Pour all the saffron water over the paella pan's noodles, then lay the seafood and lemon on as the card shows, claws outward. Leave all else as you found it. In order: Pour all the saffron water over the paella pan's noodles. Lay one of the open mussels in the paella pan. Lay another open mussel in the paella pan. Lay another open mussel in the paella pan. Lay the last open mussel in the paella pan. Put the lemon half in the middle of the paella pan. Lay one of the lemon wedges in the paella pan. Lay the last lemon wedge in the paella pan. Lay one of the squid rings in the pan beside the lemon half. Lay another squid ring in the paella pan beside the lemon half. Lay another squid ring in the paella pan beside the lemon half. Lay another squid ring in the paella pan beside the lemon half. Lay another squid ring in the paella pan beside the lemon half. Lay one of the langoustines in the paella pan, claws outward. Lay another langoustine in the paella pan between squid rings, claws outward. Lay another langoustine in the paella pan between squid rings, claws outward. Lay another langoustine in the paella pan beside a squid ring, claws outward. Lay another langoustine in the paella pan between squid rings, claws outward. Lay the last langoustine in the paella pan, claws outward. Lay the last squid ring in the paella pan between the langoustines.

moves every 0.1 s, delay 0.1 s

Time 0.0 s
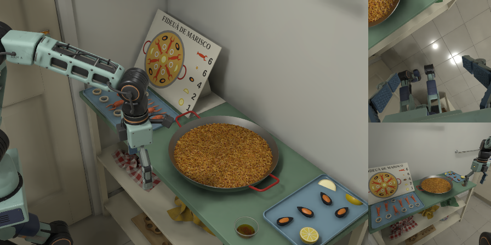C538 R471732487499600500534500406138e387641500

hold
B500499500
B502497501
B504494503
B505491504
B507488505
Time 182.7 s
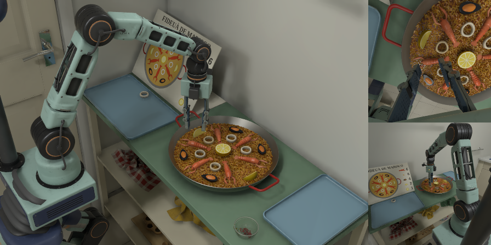C538 R510757574499600494597500475045e441648540

R470500547501512501500
R470500547502513500500
R471500546502513500500
R471500547502513500500
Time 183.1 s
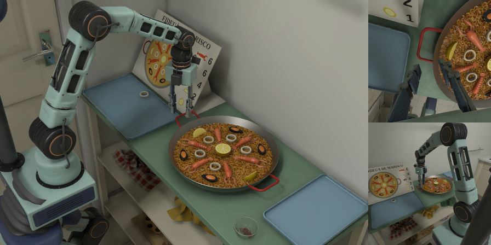C538 R495757596499600496589499455045e436648548

R471500547501513500500
R471500546501512500500
R471500546502512500500
R471501546502513500500
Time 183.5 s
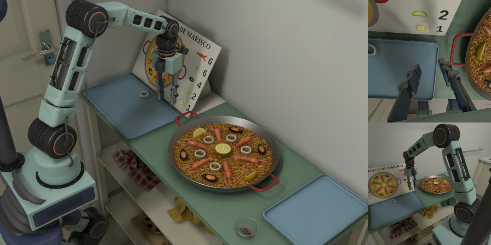C538 R484757614499600497581499441045e433650554

R471502546501513499500
R471504547501512499500
R471507546501512500500
R474511541502510500500
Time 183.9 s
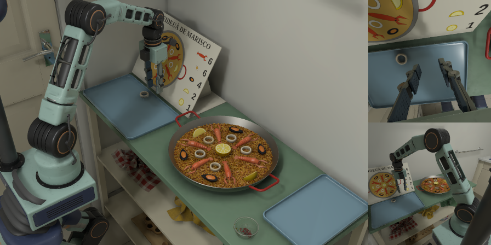C538 R471758634500600499568499427045e430654565

R477515536502507500500
R484516525501504500500
R492516513
R497511505
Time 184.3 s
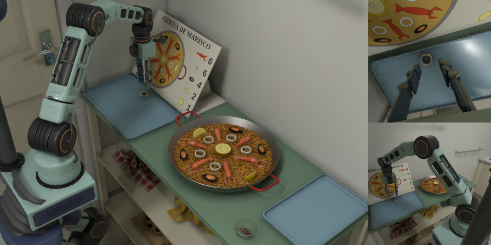C538 R460765650500600499559499419045e428662576

hold
R500501500
hold
hold
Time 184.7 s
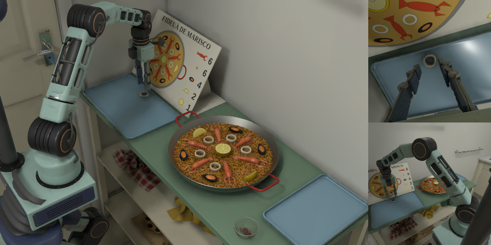C538 R460767651500600500559500419045e428662576

R499506500500500500508
R498513499
R499520499
R500522500
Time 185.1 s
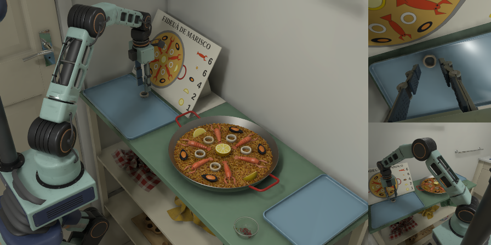C538 R460770651500600500559500419053e428663578

R500520500
R500513500
R500506500
hold
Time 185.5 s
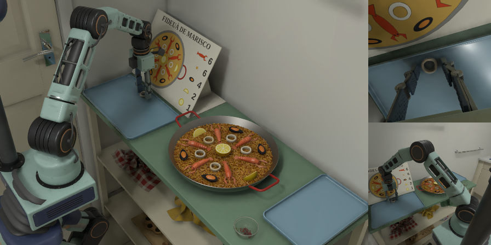C538 R460777651500600500559500419053e429665579

R500500500
hold
R500500500500500500477
hold
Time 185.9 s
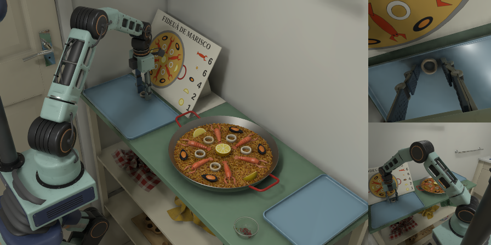C538 R460778651500600500559500419053e429666579

hold
hold
hold
hold
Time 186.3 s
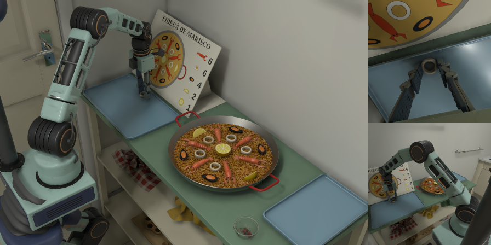C538 R460778651500600500559500419037e429666579

R500499500
R500493500500500500492
R501485499
R503475496
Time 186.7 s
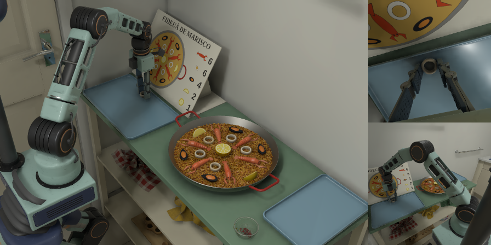C538 R460777651500600500559500419036e429665579

R507467490
R516466479
R525471468
R531479460
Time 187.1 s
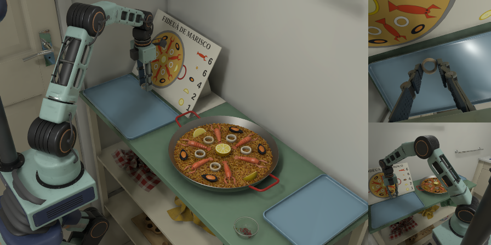C538 R465763644500600500559500419036e429657569

R533486458
R534492456
R534496456
R534499457
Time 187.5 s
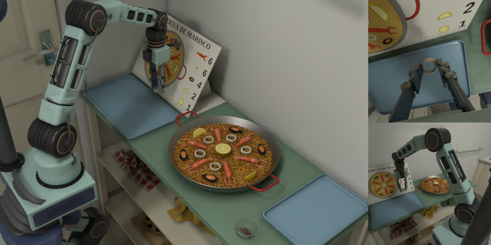C538 R477757628500600500559501419036e431652561

R535500456e505495485
R535500456
R534500456
R535501455499500499500
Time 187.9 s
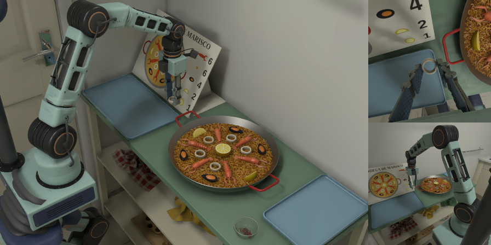C538 R494757607499600500559501419036e436650552

R534500456
R534499456
R534500457
R535500456
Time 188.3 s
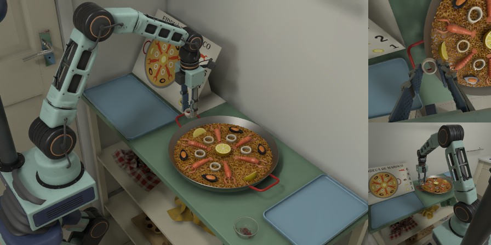C538 R509757588500600500559500419036e441650546

R534500456
R534501456
R534501457
R534502457
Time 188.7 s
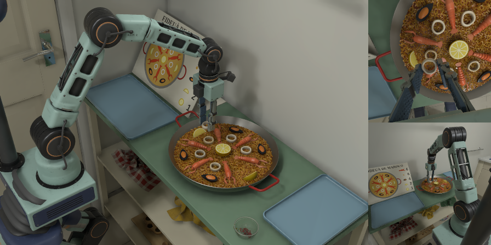C538 R525757569499600500559500419036e449653541

R534504457
R533508457
R531512460
R526518466
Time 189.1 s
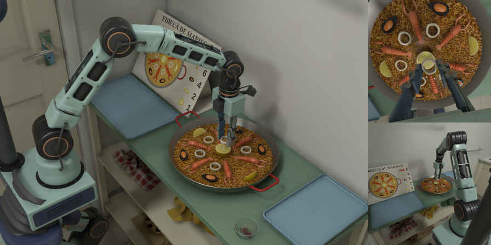C538 R539759550499600500559501419036e460659536

R520523474
R512525486
R505524495
R501519499
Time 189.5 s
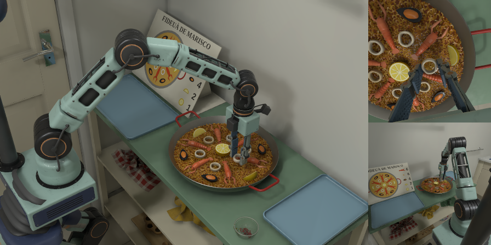C538 R547768541499600500559501419036e466663534

R500513500
R500506500
hold
hold
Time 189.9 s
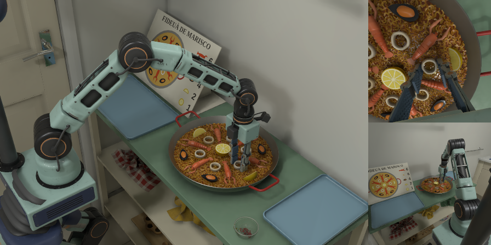C538 R547774541500600500559500419036e468665535

hold
hold
hold
R500501500500500500511
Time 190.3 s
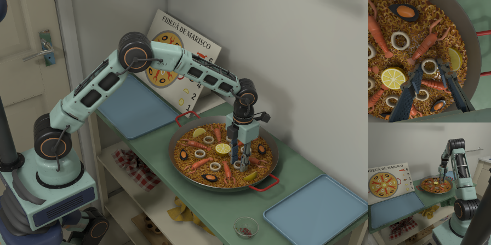C538 R547774541500600500559500419036e468665535

hold
hold
hold
R500497500
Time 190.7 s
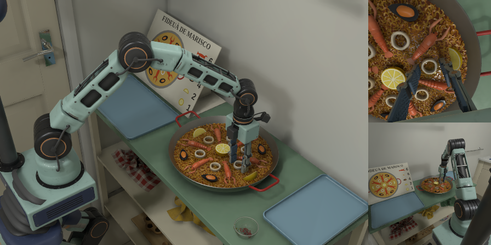C538 R547774541500600500559500419047e468665535

R500492500
R500482500
R499472500
R497463500
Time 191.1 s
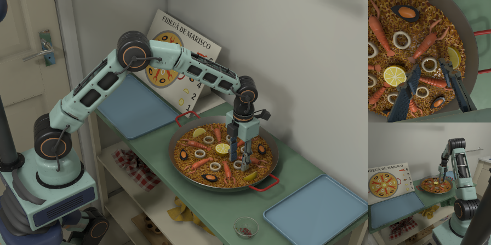C538 R547769541500600500559500419047e465663534

R493455499
R486454497
R476456495
R466468494
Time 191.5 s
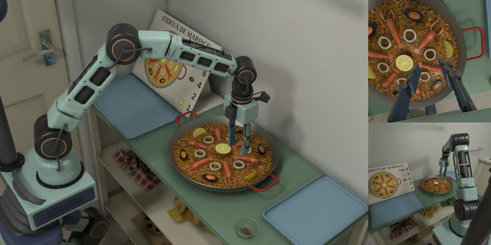C538 R542750540500600500559500419047e455654532

R458483493
R458494493
R462498493
R471500495
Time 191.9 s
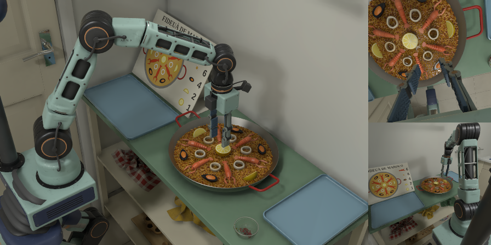C538 R527743537501600500559500419047e443646529

R480501497
R488501498
hold
hold
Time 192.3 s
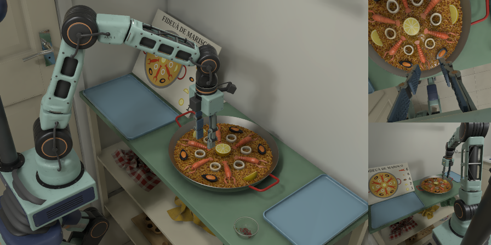C538 R517743535500600500559500419047e434643527

hold
hold
hold
hold
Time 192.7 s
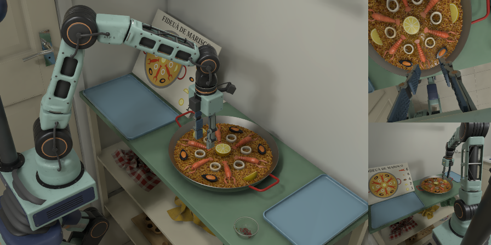C538 R517743535500600500559500419047e435643527

hold
hold
hold
hold
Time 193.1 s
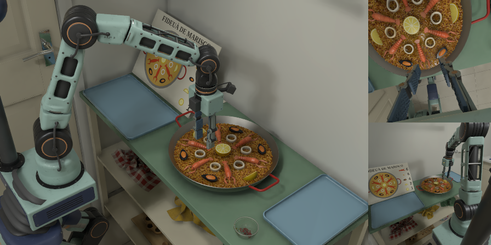C538 R517743535500600500559500419047e435643527

hold
hold
hold
hold
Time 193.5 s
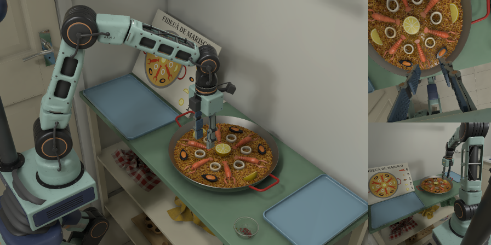C538 R517743535500600500559500419047e435643527

hold
hold
hold
hold
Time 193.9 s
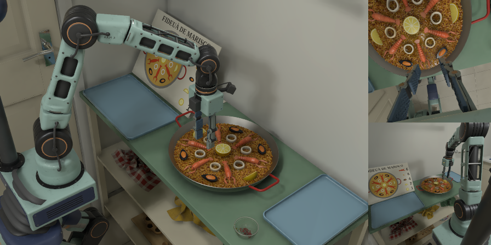C538 R517743535500600500559500419047e435643527

done
